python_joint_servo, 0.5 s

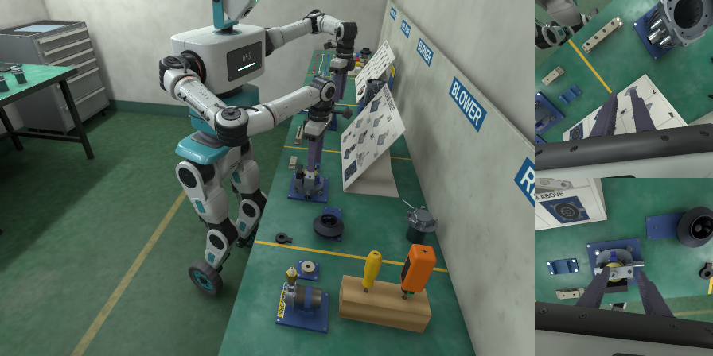R joints 78 21 -77 92 -102 99 63, 465 -64 130, 0 0 -100, 11 -99 0, 54. L joints 120 71 -111 118 -78 93 -141, 380 330 217, 0 0 -100, 10 99 0, 26. Torso joints 381. Base. Camera 812 -912 713, -43 69 -58, 84 54 0
right.servo_j([1.353, 0.367, -1.340, 1.612, -1.772, 1.727, 1.094])
right.gripper.move(0.054)
left.servo_j([2.101, 1.239, -1.939, 2.059, -1.363, 1.616, -2.454])
left.gripper.move(0.026)
torso.move(0.381)
base.move(0.000, 0.000, 0.000)

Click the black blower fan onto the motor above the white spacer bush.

right.servo_j([1.343, 0.473, -1.344, 1.322, -1.799, 1.636, 0.709])
right.gripper.move(0.077)
